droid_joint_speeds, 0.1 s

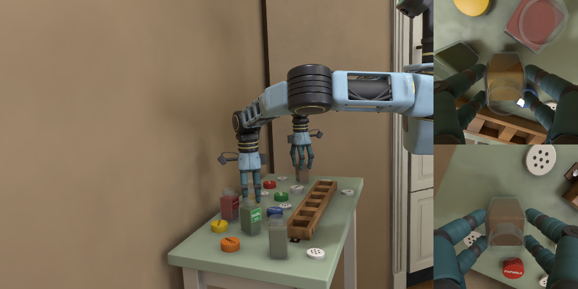R joints 91 56 -102 99 89 -79 -82, 487 -262 74, 0 0 -100, -58 81 0, 40, tips 19 -27 130, 19 29 131, -19 28 131, -19 -28 131. L joints 101 36 -115 86 -79 73 -20, 531 187 84, 0 0 -100, 40 -92 0, 40, tips 19 27 130, 19 -29 131, -19 -28 131, -19 28 131. Torso joints 708. Base. Camera 135 1168 420, 45 -88 -17, -90 -44 -7

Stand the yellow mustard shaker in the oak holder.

[0.00, 0.00, 0.00, 0.00, 0.00, -0.01, 0.00, 0.77, 0.000, 0.000, 0.000, 0.000, 0.000, 0.000, 0.000, 0.000, 0.000, 0.000, 0.000, 0.000, 0.30, -0.08, 0.02, 0.53, 0.11, 0.08, 1.65, 0.77, 0.000, 0.000, 0.000, 0.000, 0.000, 0.000, 0.000, 0.000, 0.000, 0.000, 0.000, 0.000, -0.003, 0.000, 0.000, 0.00]
